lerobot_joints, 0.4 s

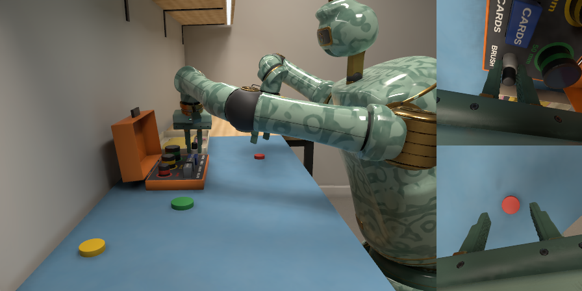R joints 149 45 -99 138 -108 110 -89, 438 -180 850, 17 -12 -98, -59 -81 -1, 60. L joints 124 -6 -84 55 -116 107 -59, 642 -98 835, 3 -19 -98, 100 7 2, 22. Torso joints 70. Base. Camera 467 864 1087, 10 -96 -24, -99 -10 -3
{"right_j1.pos": 149.4, "right_j2.pos": 45.0, "right_j3.pos": -98.6, "right_j4.pos": 138.3, "right_j5.pos": -107.7, "right_j6.pos": 109.8, "right_j7.pos": -88.9, "right_grip.pos": 54, "left_j1.pos": 124.1, "left_j2.pos": -6.2, "left_j3.pos": -84.3, "left_j4.pos": 54.5, "left_j5.pos": -115.7, "left_j6.pos": 107.1, "left_j7.pos": -58.5, "left_grip.pos": 20, "t1.pos": 69.7, "forward.pos": 0.0, "left.pos": 0.0, "turn_left.pos": 0.0}

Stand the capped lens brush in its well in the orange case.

{"right_j1.pos": 149.4, "right_j2.pos": 45.0, "right_j3.pos": -98.6, "right_j4.pos": 138.3, "right_j5.pos": -107.7, "right_j6.pos": 109.8, "right_j7.pos": -88.9, "right_grip.pos": 54, "left_j1.pos": 123.0, "left_j2.pos": -6.0, "left_j3.pos": -84.5, "left_j4.pos": 55.3, "left_j5.pos": -116.1, "left_j6.pos": 106.0, "left_j7.pos": -57.7, "left_grip.pos": 9, "t1.pos": 69.7, "forward.pos": 0.0, "left.pos": 0.2, "turn_left.pos": 0.0}
